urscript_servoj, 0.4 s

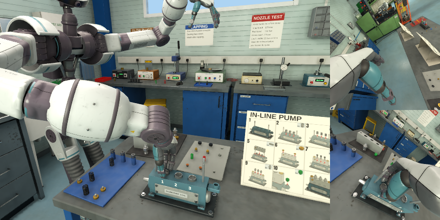R joints 89 55 -102 91 121 -52 -72, 638 -250 110, 0 0 -100, -1 100 0, 26, tips 22 33 153, 34 80 154, 9 79 155. L joints 107 61 -58 106 71 -106 51, 635 370 638, -1 0 -100, -96 -27 1, 119, tips 21 14 152, 30 -130 154, 6 -130 154. Torso joints 556. Base. Camera 873 -817 540, -36 88 -32, 93 37 -3
servoj([1.5587, 0.9677, -1.7718, 1.5840, 2.1065, -0.9160, -1.2559]) # right
rq_move(198) # right
set_thumb([0.022, 0.033, 0.153]) # right
set_index([0.034, 0.080, 0.154]) # right
set_middle([0.009, 0.079, 0.155]) # right
servoj([1.8625, 1.0628, -1.0145, 1.8504, 1.2427, -1.8461, 0.8978]) # left
rq_move(0) # left
set_thumb([0.021, 0.014, 0.152]) # left
set_index([0.030, -0.130, 0.154]) # left
set_middle([0.006, -0.130, 0.154]) # left
set_torso([0.556])
set_base([0.000, 0.000, 0.0000])

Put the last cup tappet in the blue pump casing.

servoj([1.5656, 0.9719, -1.7680, 1.5911, 2.1049, -0.9228, -1.2479]) # right
rq_move(175) # right
set_thumb([0.022, 0.028, 0.153]) # right
set_index([0.034, 0.088, 0.154]) # right
set_middle([0.009, 0.087, 0.155]) # right
set_base([0.000, 0.000, 0.0003])
